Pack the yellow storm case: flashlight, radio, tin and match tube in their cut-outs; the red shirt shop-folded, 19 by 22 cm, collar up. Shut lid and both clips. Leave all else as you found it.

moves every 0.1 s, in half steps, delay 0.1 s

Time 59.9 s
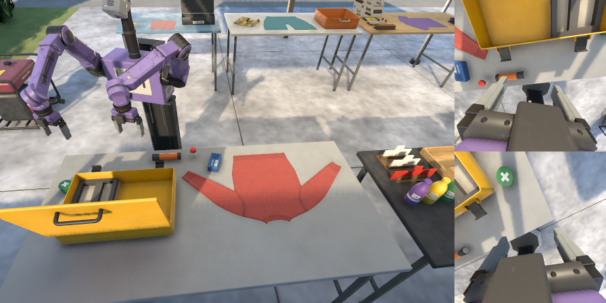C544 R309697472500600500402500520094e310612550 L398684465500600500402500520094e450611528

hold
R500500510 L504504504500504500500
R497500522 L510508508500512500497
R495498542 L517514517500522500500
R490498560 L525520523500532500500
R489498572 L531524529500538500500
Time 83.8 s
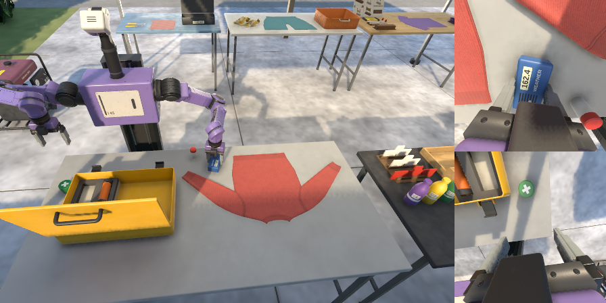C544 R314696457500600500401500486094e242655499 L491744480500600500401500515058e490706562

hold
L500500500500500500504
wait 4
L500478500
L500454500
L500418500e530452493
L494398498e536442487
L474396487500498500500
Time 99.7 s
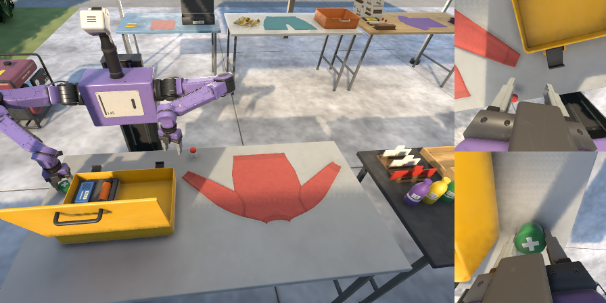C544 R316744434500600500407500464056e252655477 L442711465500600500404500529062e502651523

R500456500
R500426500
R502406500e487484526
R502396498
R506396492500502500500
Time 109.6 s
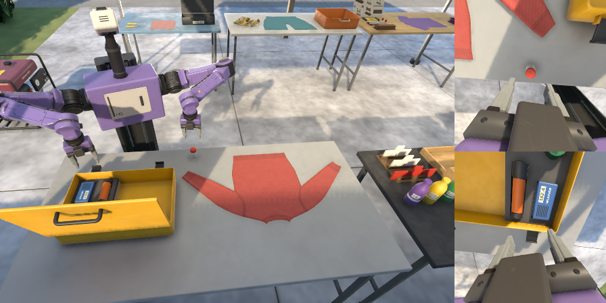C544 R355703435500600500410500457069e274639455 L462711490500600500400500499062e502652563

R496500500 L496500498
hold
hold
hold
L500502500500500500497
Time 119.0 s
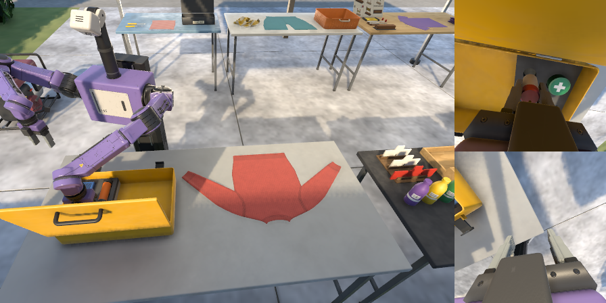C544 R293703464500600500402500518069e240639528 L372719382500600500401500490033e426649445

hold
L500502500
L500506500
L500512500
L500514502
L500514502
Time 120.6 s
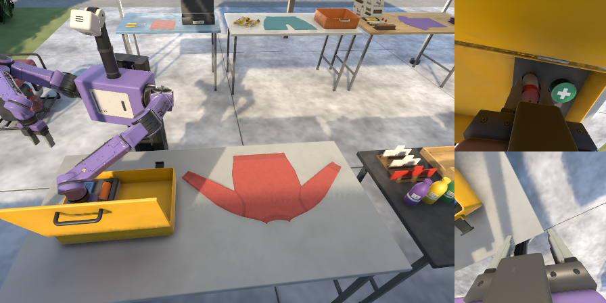C544 R293703464500600500402500518069e240639528 L372727383500600500401500490033e426653445

L500514500
L500514500
L500514500
L500512500
L500512500
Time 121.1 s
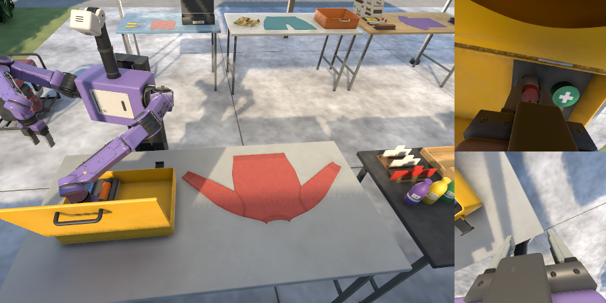C544 R293703464500600500402500518069e240639528 L372730383500600500401500490033e426654444

L500512500
L500514502
L500514502
L500514502
hold
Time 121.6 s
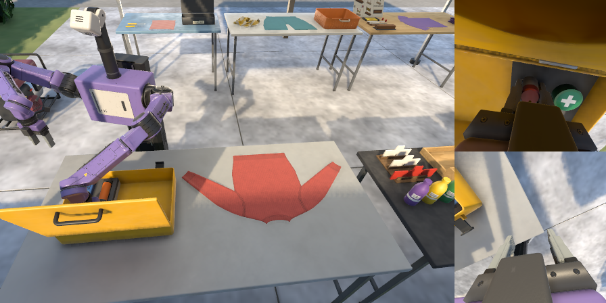C544 R293703464500600500402500518069e240639528 L373732383501600500401501490033e425655444

hold
L500500500
hold
hold
hold
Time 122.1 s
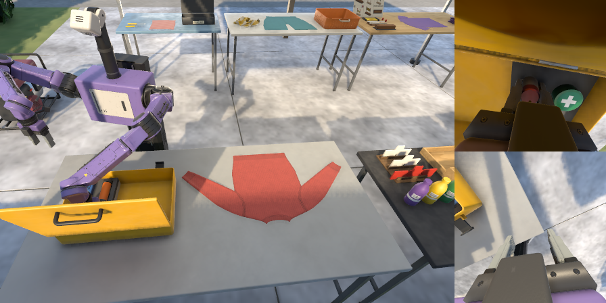C544 R293703464500600500402500518069e240639528 L373733383500600500401500490033e425655444

hold
hold
L500498500500500500515
hold
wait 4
L500484500
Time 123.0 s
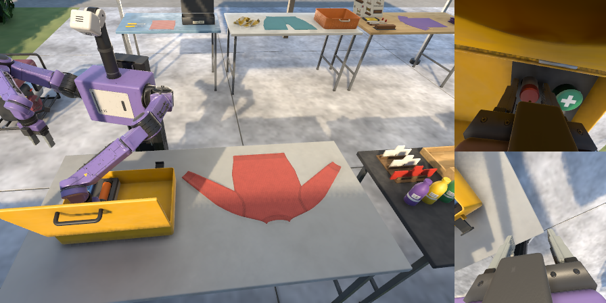C544 R293703464500600500402500518069e240639528 L372732383500600500401500490048e425655444

L500466500
L500442500
L500426504
L501420516
L503420530e529452515
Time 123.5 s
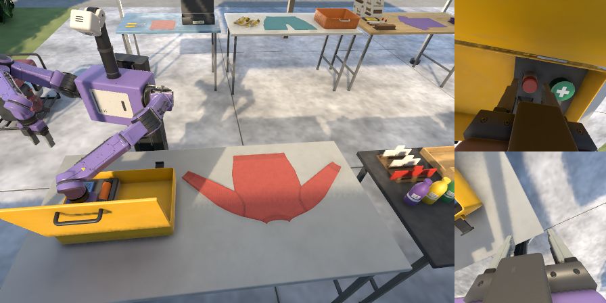C544 R293703464500600500402500518069e240639528 L372723383500600500401500490048e426651445

L506426542
L508428546500500500503
L506438542
L505450534
L503470520
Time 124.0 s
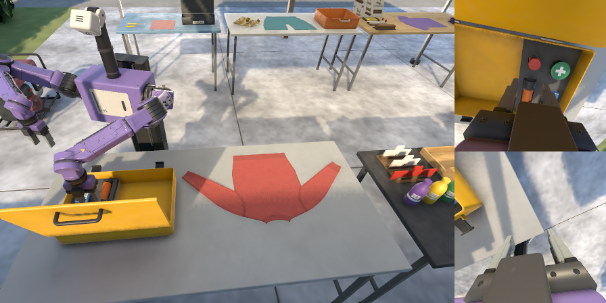C544 R294703464500600500402500518069e240639528 L373709390500600499401500490048e433640449

L502486510502498500503
hold
hold
hold
L500500500
hold
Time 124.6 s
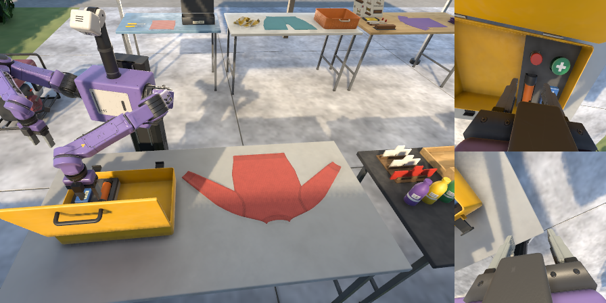C544 R293703464500600500402500518069e240639528 L374705393500600500401500489051e434638450

hold
L518496513500496500500
L537490527498490500504
L562480548498482498500e575472531
L580474563498478498508
L592472571498474498500
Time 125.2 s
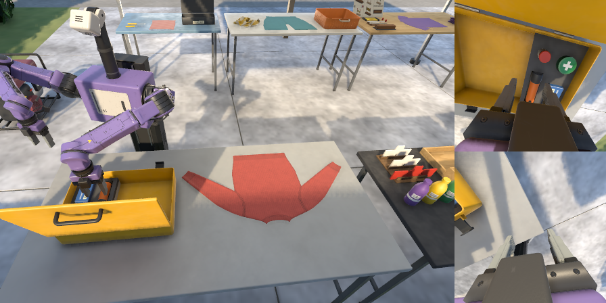C544 R293703464500600500402500518069e240639528 L380703398501600499402500483059e440635453

L595472573498474498504
L595472573498474498500
L595470575498472498503e596486571
L595470575498472496500e593496575
L595470575498472496504
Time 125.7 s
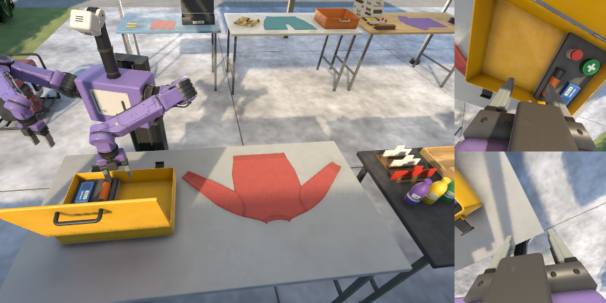C544 R293703464500600500402500518069e240639528 L400697413502600496407500464066e461629466

L595472573498474496500
L595472573498474498504e591534581
L595472575498472498500e595566573
L595470575498472496503e594596565
L595472573498472496500e584618559
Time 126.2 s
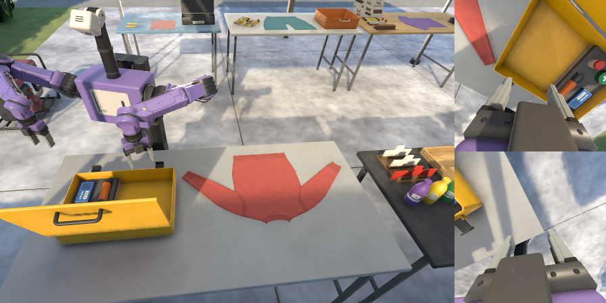C544 R293703464500600500402500518069e240639528 L420691429504600495416500446077e481634483

L597472574498472496504e568630554
L595472573498472496500e554638550
L592472569498474496500
L566480546498482496500
hold
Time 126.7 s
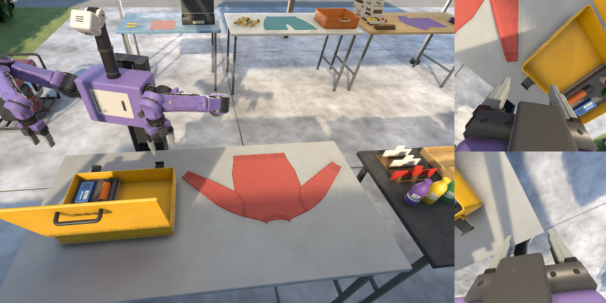C544 R294703464500600500402500518069e240639528 L440685444506600494428500431081e496661495

hold
hold
hold
hold
L502500502
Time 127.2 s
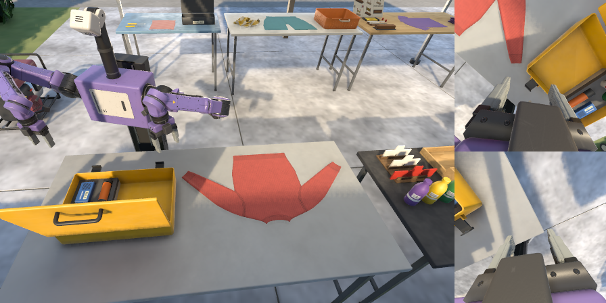C544 R293703464500600500402500518069e240639528 L442684446508599494429501429081e497667496

hold
Re502500500 Le502494504
hold
hold
hold
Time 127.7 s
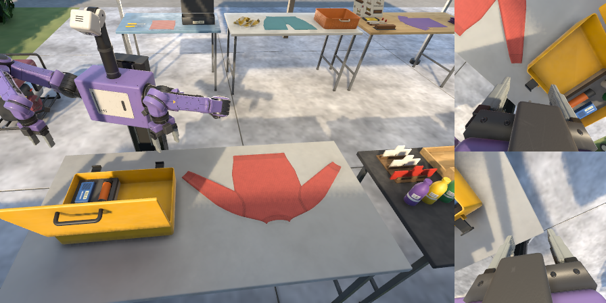C544 R293703464500600500402500518069e240639528 L442684446508599494429501429081e497666497

hold
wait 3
Le498500500
Re502500500 L516496513500494500504e507488528
L547486536498486500500e511482574
L578478561498478498503e516474623
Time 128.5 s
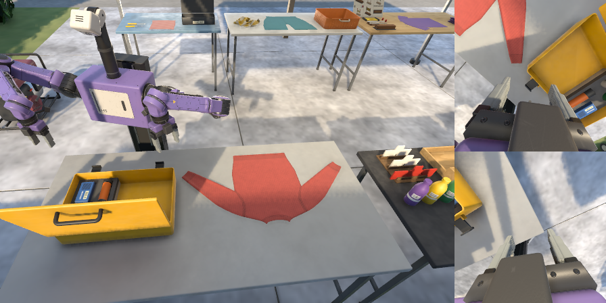C544 R293703464500600500402500518069e240639528 L442684446508599494429501429085e497666497

L607468582496470496500e514464669
L629458597496464492504e501442700
L634448605494462488500e482428718
L611454592496468488500e466434681
L576470565498478492500
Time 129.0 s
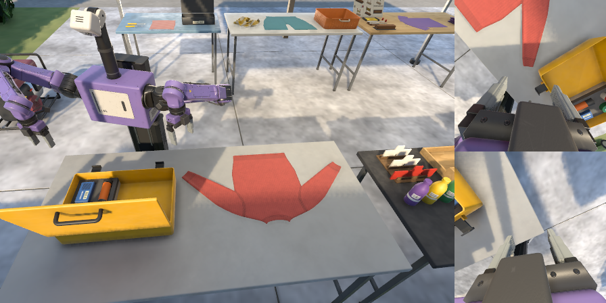C544 R294703464500600500402500518069e240639528 L460680459508599493443499418092e498661525

L551482538500486496500
L529492519500492498500
hold
L504500504
hold
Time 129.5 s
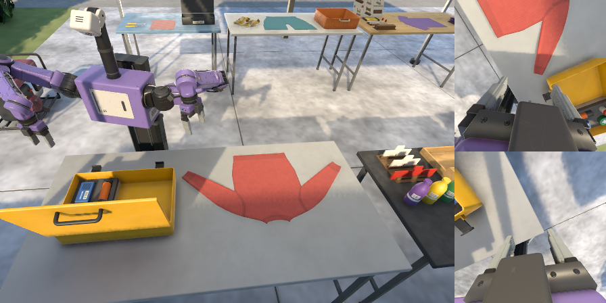C544 R294703464500600500402500518069e240639528 L471676468512599493452500412092e493657542

hold
L486504492502508500500
L473510485502516502497
L451516476502528502500
L435520470504534502500
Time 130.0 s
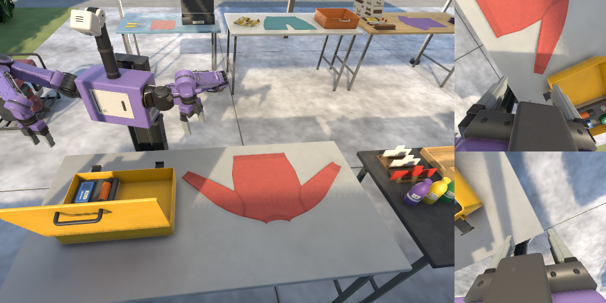C544 R294703464500600500402500518069e240639528 L469676467512599493449500414092e494657540

L425522465504540502496
L423522465504542502500
L423522465504542502497
L423524465504542502495
L423524465504542504496
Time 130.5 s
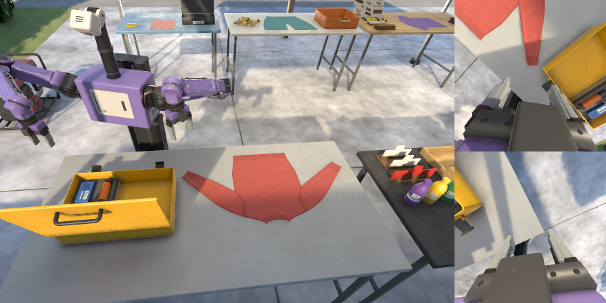C544 R293703464500600500402500518069e240639528 L454681460509599493427502431082e498659524

L423524465504542504495
L423522465504542504500
L423522465504542502497
L423522465504542502500e476528391
Re500500500 L423524465504542502496e474516401
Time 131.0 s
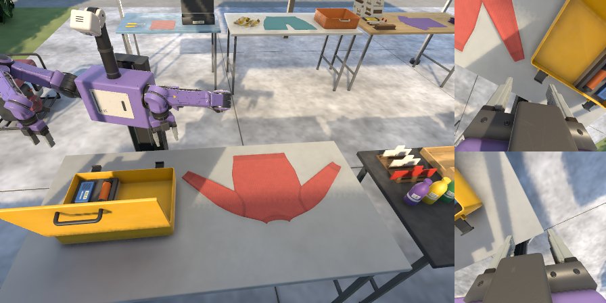C544 R294703464500600500402500518069e240639528 L438686453505600495410502457072e498664502

L423524465504542502500
L423522465504542502497
L421522465504542502500
L423522465504542504497
L423522465504542504500
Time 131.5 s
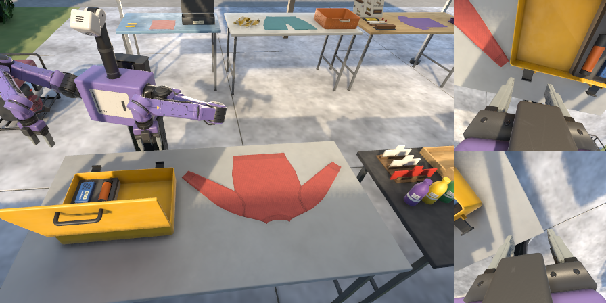C544 R294703464500600500402500518069e240639528 L422691446503600497401502486065e491666481

L427522467504540504500
L435520472504534502500
L449516476502528502500
L469510485502518502500
L486504494500508502497
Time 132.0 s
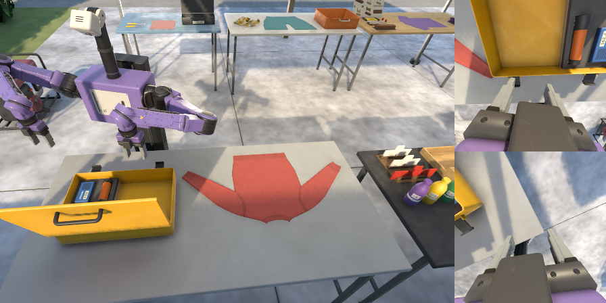C544 R293703464500600500402500518069e240639528 L407695439501600500401501514062e481669467

hold
hold
hold
hold
hold
hold
